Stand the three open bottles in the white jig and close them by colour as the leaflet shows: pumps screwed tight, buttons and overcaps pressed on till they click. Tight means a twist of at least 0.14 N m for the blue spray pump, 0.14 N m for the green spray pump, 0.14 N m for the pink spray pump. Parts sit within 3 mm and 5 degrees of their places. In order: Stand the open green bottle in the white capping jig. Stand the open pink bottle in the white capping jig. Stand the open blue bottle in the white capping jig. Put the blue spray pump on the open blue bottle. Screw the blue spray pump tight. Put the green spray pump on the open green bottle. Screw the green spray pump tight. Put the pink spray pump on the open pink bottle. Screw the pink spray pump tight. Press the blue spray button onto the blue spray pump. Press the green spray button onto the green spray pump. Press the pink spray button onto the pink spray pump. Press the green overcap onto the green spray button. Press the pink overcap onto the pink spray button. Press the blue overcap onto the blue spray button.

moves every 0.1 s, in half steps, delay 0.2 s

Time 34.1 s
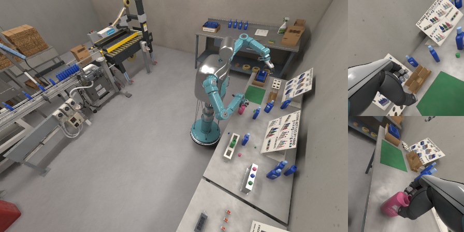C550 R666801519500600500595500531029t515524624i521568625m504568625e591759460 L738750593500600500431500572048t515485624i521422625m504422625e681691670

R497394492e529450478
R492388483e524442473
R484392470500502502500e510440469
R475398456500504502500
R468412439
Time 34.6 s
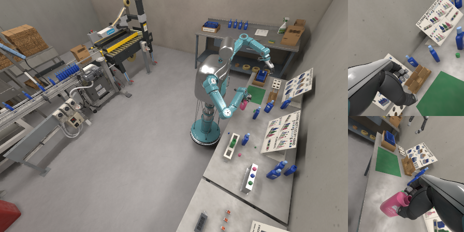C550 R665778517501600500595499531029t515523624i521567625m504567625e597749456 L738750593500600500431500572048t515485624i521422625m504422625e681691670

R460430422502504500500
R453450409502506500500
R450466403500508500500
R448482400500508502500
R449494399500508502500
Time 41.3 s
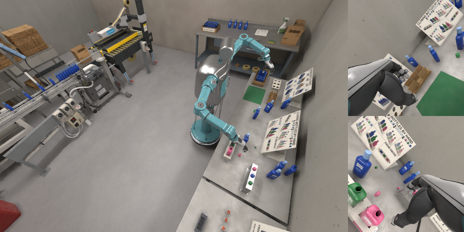C550 R609774385497600493593500462076t515501624i521592625m504592625e537717446 L738750593500600500431500572048t515485624i521422625m504422625e680691670

hold
hold
B500498502
B499492509
B498482518
R498502498 B497473528
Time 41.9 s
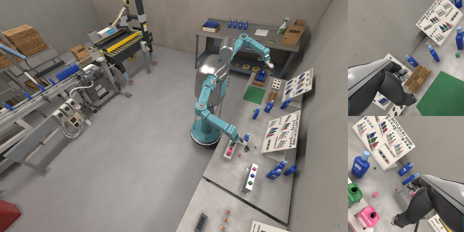C550 R610772384497600492593500464076t515501624i521592625m504592625e538718445 L737751594500600500431500572048t515485624i521422625m504422625e680691670

R497504496500500500500 B497464537
R498502498 B496457545
B496450551
B496444557
B496439562
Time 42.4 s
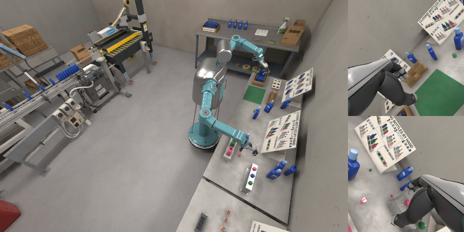C550 R625772373498600492597500477076t515501624i521592625m504592625e544718426 L722751598500600499422500562048t515485624i521422625m504422625e658691666

B496436566
B496434568
B496433570
B496433569
B496435567
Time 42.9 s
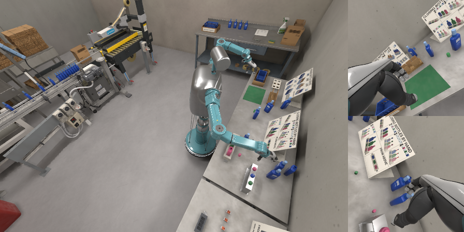C550 R651772359500600492600500499076t515501624i521592625m504592625e562718390 L696750600500600499410500543048t515485624i521422625m504422625e616691651

B496438564
B496442560
B497447555
B497453549
B497461541
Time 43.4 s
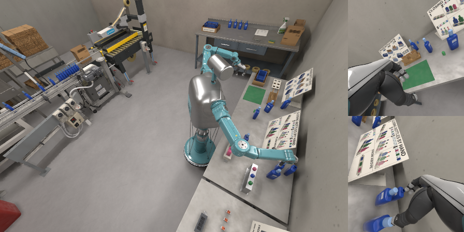C550 R687772350502600492596500526076t515501624i521592625m504592625e591718359 L665750594500600500401500517048t515485624i521422625m504422625e576691624

B497469532
B497478523
B498487514
hold
hold
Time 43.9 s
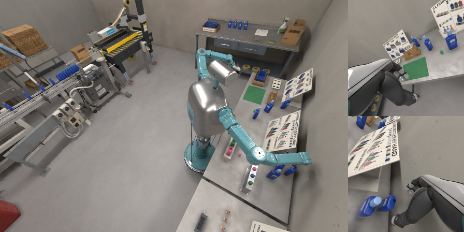C550 R705772349503600492592500539076t515501624i521592625m504592625e610718344 L651750588500600500400500504048t515485624i521422625m504422625e557691604

hold
hold
hold
hold
hold
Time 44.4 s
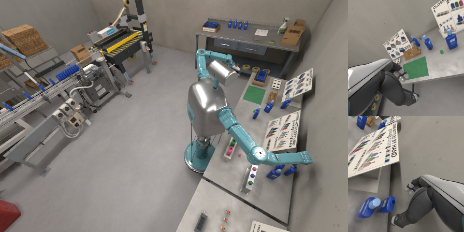C550 R705772350503600492592500539076t515501624i521592625m504592625e611718344 L651750589500600500400500503048t515485624i521422625m504422625e556691603

R502500502
R513506506498498500500
R527518512498494500500
R532548514496488499500
R527574512496486497500
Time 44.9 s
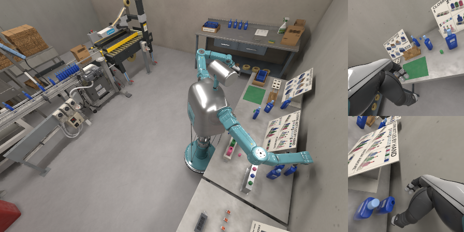C550 R707773351504600492592500540076t515501624i521592625m504592625e612719344 L650750589500600500400500503048t515485624i521422625m504422625e556691603

R515572506496490497500
R504550501
R500526500
hold
hold
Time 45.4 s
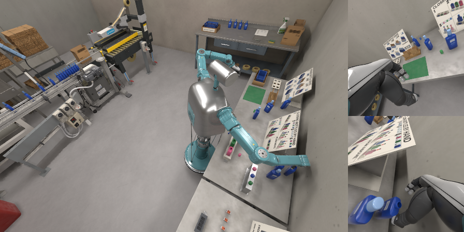C550 R712788352505599490588500547076t515501624i521592625m504592625e619727348 L651750589500600500400500503048t515485624i521422625m504422625e556691603

hold
R498492500500494500500
R500486498500486500500
R503490492500476500500
R505500493500470500500
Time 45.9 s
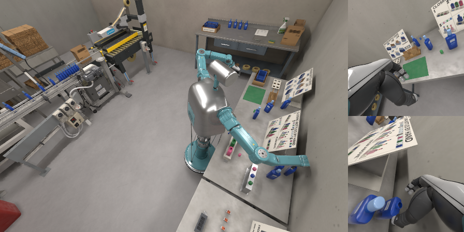C550 R712787352506599490587500550076t515501624i521592625m504592625e619728349 L651750589500600500400500503048t515485624i521422625m504422625e556691603

R503508494500474500500
R502512498500482500500
R500510500500490500500
hold
hold
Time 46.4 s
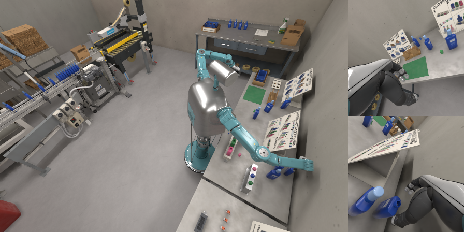C550 R712788351508599491575500566076t515501624i521592625m504592625e624731352 L651750589500600500400500503048t515485624i521422625m504422625e556691603

hold
R500514500t500503500i500499500
R500528500t500508501i500496501m501498500
R500538500t500502500i500497500
R500542500t500504500i500498500
R500540500t500498500m500498500
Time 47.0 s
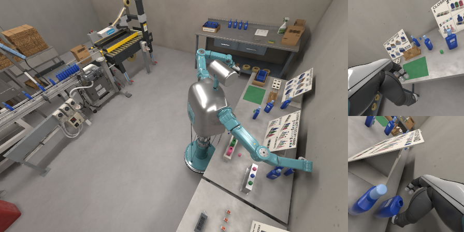C550 R712791351508599491574500567072t515504624i521591625m504592625e625732353 L651750589500600500400500503048t515485624i521422625m504422625e556691603

R500534500
R500518500
hold
R500500500
hold
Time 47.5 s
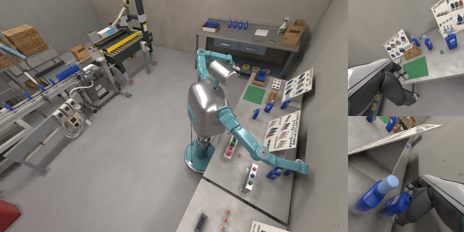C550 R712800351508599491574500567070t515504625i521589625m504589625e627737356 L651750589500600500400500503048t515485624i521422625m504422625e556691603

Rt500502500i500498500m500497500
Rt500504500i500496500m500495500
Ri501496500m500495500
Rt500504500i501496500m500495500
Rt500504500i500495500m500495500
Ri500495500m500495500
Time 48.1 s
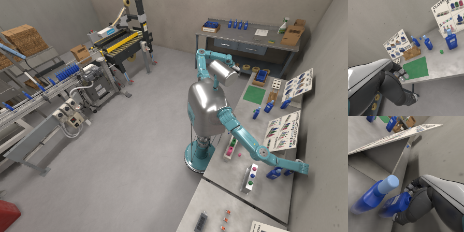C550 R712800351508599491574500567062t515508625i521585625m504584625e627737356 L651750589500600500400500503048t515485624i521422625m504422625e556691603

Rt500499500i500495500m500501500
Rt500503500i500498500m500499500
Rt500511499i500495499m500497499
Rt501518498i499491499m500494499
R500498500t501518498i499490499m500494499
R500484500500498500500t501518498i500488499m500492499
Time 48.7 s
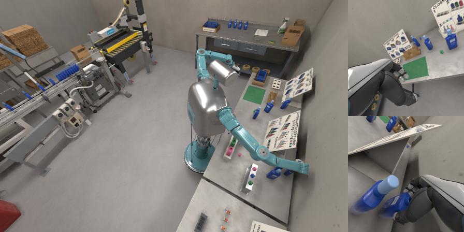C550 R712800351508599491574500567058t515509625i521581626m504582626e627737356 L651750589500600500400500503048t515485624i521422625m504422625e556691603

R500462500
R500432500500496500500
R500408500500492500500
R498394502500490500500
R496392503502490500500e494456487
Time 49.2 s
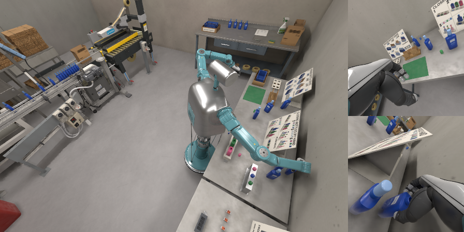C550 R712793351508599491573500568055t515511624i522581625m504581625e626733354 L651750589500600500400500503048t515485624i521422625m504422625e556691603

R489394507502490500500
R480396512500490502500
R469400520500488502500
R456410529502488500500
R440432541502488500500
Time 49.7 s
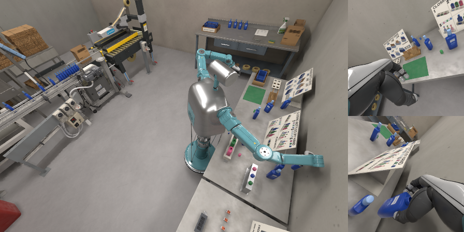C550 R710765353508599492566500575055t515511624i522581625m504581625e624723350 L651750589500600500400500503048t515485624i521422625m504422625e556691603

R427456551500488500500
R419478562500490500500
R422492573502490502500
R437500584504488503500
R457502595504488501500
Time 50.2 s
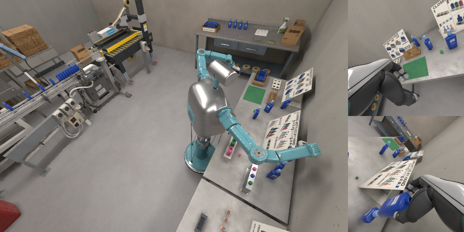C550 R696750362510599492559501581055t515511624i522581625m504581625e608713342 L651750589500600500400500503048t515485624i521422625m504422625e556691603

R487502601502490500500
R511500604502490502500
R527504602502490502500
R532506595502490500500e575550530
R525510570502492498500
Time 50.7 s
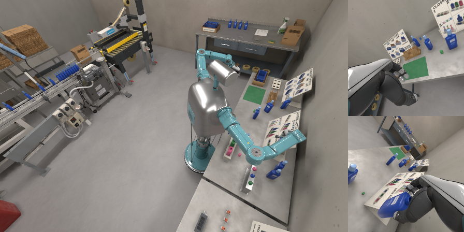C550 R685749389509599494550501586055t515511624i522581625m504581626e607712342 L650750589500600500400500503048t515485624i521422625m504422625e556691603

R515514542502494498500
R504512519
hold
hold
hold
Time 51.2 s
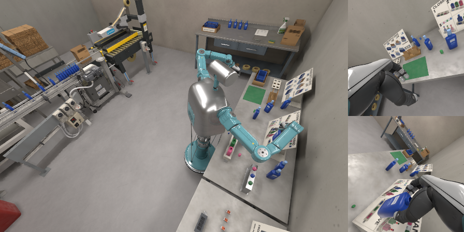C550 R690752405509599496545500589055t515511624i522581625m504581626e619720347 L651750589500600500400500503048t515485624i521422625m504422625e556691603

B500500499
B499500494
B497500484
B495500473
B493499462
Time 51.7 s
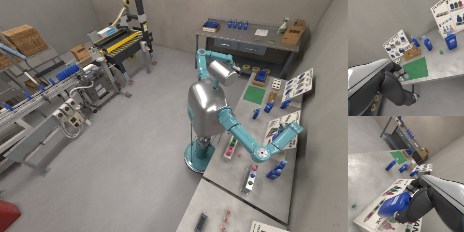C550 R689752403509599496546499589055t515511624i522581625m504581626e618720347 L652751588500600500400500505048t515485624i521422625m504422625e557691603

B491499452
B489499444
B488499437
B487498431
B487498427
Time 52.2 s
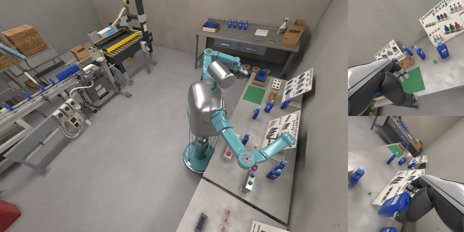C550 R671752380509599494561499579055t515511624i522581625m504581626e593720338 L666750568500600500402500522048t515485624i521422625m504422625e574691601

R500500500498500502500 B486499425
B486499424
R500498502500500500500 B486499424
B486499427
B487499432
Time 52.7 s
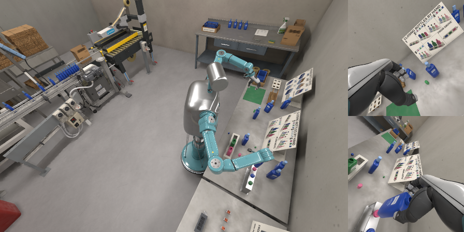C550 R633752351506599491581500559055t515511624i522581625m504581626e548720332 L683750533500600500413500549048t515485624i521422625m504422625e603691590

B489499438
B490499446
B491499454
B493499464
B496499474
